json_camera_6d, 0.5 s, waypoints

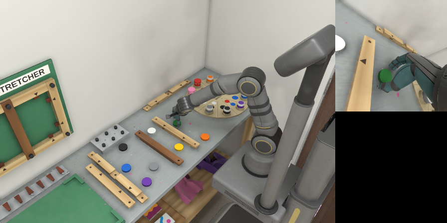R 45 46 1484, 1 76 65, -21 -64 74, 52, tips 13 7 105, 18 72 106, 3 72 106. Base. Camera 1019, -1 -76 -65
{"arm": {"position": [0.045, 0.046, 1.484], "rotation": [-0.978, 0.146, -0.149, -0.209, -0.638, 0.741], "gripper": 0.052, "thumb": [0.013, 0.007, 0.105], "index": [0.018, 0.072, 0.106], "middle": [0.003, 0.072, 0.106]}, "base": [0.000, 0.000, 0.000]}

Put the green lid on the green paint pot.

{"arm": {"position": [0.045, 0.050, 1.488], "rotation": [-0.978, 0.146, -0.150, -0.209, -0.639, 0.740], "gripper": 0.036, "thumb": [0.013, 0.015, 0.105], "index": [0.018, 0.066, 0.106], "middle": [0.003, 0.061, 0.106]}, "base": [0.000, 0.000, 0.000]}
